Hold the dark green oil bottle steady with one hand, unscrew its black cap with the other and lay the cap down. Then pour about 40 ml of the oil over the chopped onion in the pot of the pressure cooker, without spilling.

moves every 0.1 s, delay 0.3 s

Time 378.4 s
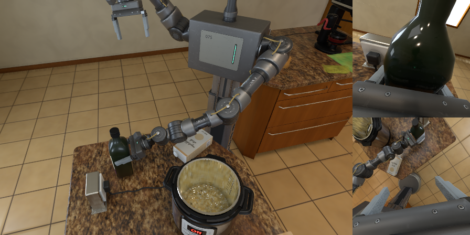C543 R455596466512597477403517517110e447545545 L430701398408531476475500597082e554661426

hold
hold
hold
hold
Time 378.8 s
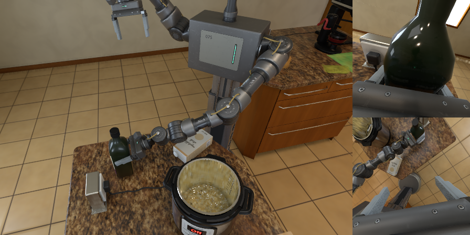C543 R456596466512597477403517517110e447545545 L430701398408531476475500597082e554661426

R502505494500501501460 L500494501
R504511487499501501460 L501487501
R506518479499501502460e495505486 L504476499499500501500
R508523473498501502460e496506480 L509471499497499501500
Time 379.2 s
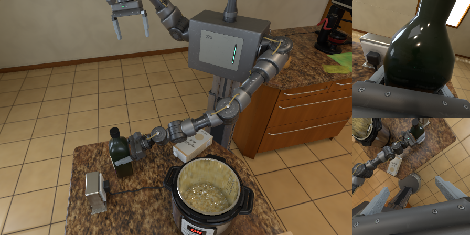C543 R456597465512597477403516518110e447545544 L430701399408531476475500597082e554661426

R511527468498502503472 L519470500494497502500
R512530465497502503500 L528474500491496503500
R512531463497502503500 L534482500490495503500
R511531463497502503500 L535488500490494503500
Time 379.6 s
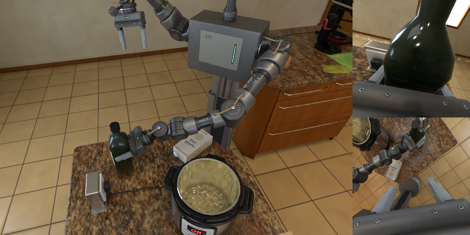C543 R458607454508596475403513520063e445548536 L434691399408530473473504596082e560658418

R510532463497502503500 L536492500489494503500
R510531464497502503500e506511466 L535493500489494503500
R511531464496502504500e509511464 L532493500490495503500
R511530465497502504500e509513465 L527494500492496503500
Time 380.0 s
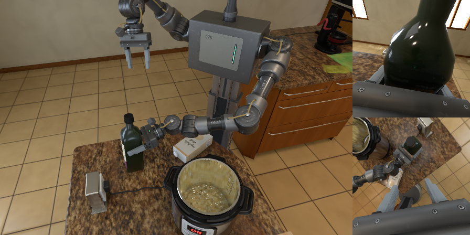C543 R462620438503596471403510522064e445553520 L448686398410521461465518592082e573660410

R510528468497501503500e509514468 L521495500494496502500
R507523473497501502500 L514496500495497502500
R504517480498501502500 L507496500
R503512487 L502498501
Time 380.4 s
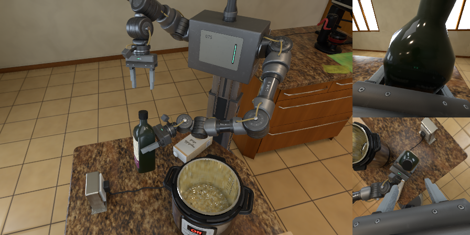C543 R467633423498595468403506524064e449558505 L460684398413514453458527586082e581662407

R503506494499501501500
hold
hold
hold
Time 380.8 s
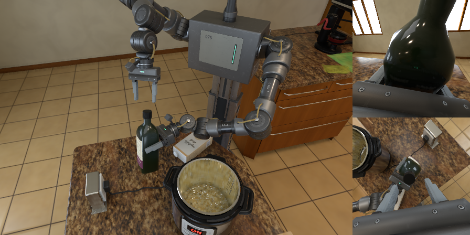C543 R468639416496594466403505525064e452562499 L462684398413512452457529585082e582663407

hold
hold
L501497501
R501498502
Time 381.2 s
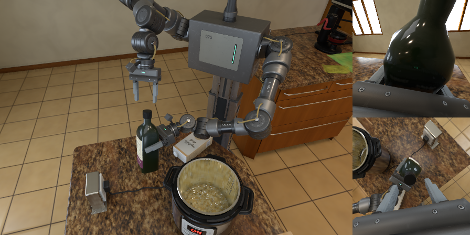C543 R468639417495594466403505526064e452562499 L462684398413512452457529585082e582663407

hold
hold
hold
hold
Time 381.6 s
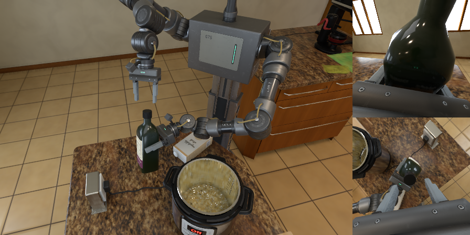C543 R468639417495594466403505526064e452561499 L462684398413512452457529585082e582663407

R501506498
R501512496
R501520494 L501498501
R501525492
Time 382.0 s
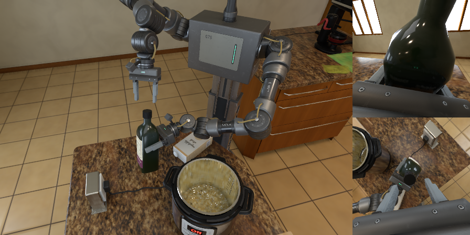C543 R468639416495594466403505526064e451562498 L462684398413512452457529585082e582663407

R502525492
R502521493
R502516495
R501511497e495513494
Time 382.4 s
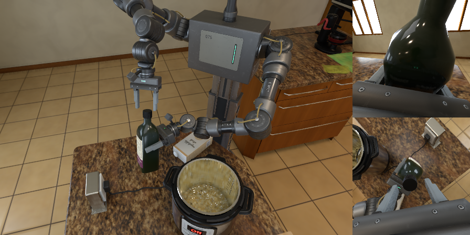C543 R468649413495594466403505526064e451568493 L462684398413512452457529585082e582663407

hold
R500501500
hold
R501499501500499500460
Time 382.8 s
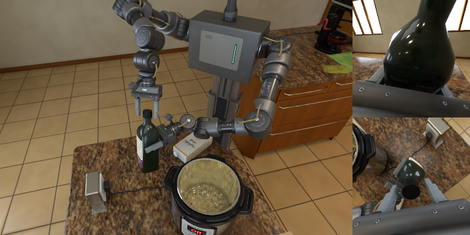C543 R469655411495594466403505526064e449573490 L462684398413512452457529585082e582663407

R501499501500499500460
R501499501500500500460
R501499501500501500460
R501499501500500500460
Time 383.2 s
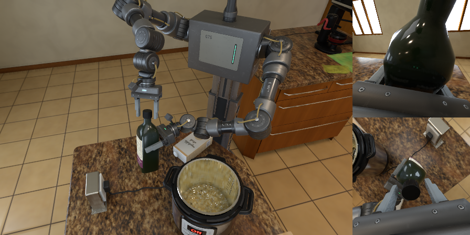C543 R469655411496594466403505525055e449573490 L462684398413512452457529585082e582663407

hold
hold
hold
hold
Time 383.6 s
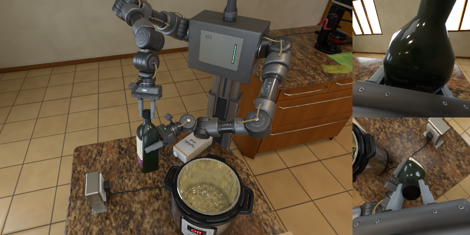C543 R469655411496594466403505525036e449573490 L462684398413512452457529585082e582663407

hold
R500499502500492503500
R500498502501482507500
R500498502502467512500
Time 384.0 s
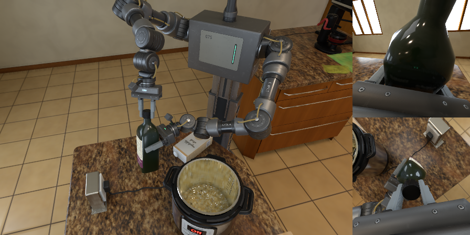C543 R469655411496594466403505525035e449573490 L462684398413512452457529585082e582663407

R500498502502454517500e508488502
R501498502502448519500
R501498502502448520500
R500498501502448520500e506494500
